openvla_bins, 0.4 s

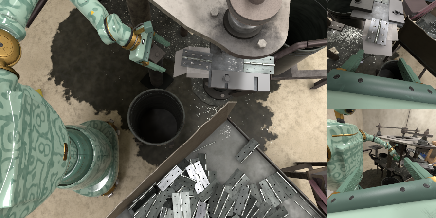R -142 346 495, -13 -95 28, 94 -21 -26, 110. L 1 -185 846, 76 26 60, -17 96 -20, 88. Camera 1743, -1 -22 -98

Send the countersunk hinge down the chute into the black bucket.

128 128 128 128 128 128 255 167 122 143 126 130 127 204
